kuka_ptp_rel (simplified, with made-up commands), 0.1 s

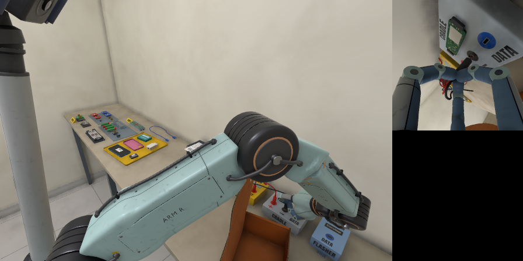R joints 29 45 81 62 65 117, 583 -127 84, 37 65 -66, -92 20 -33, 1, tips 0 -9 133, 5 3 130, -8 6 133. Torso joints 243. Base. Camera -26 -288 629, 61 67 -43, 74 -67 1

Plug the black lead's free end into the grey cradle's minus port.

PTP_REL {A1 -0.02, A2 0.20, A3 0.01, A4 0.10, A5 -0.11, A6 -0.20}
GRIP(0.0)
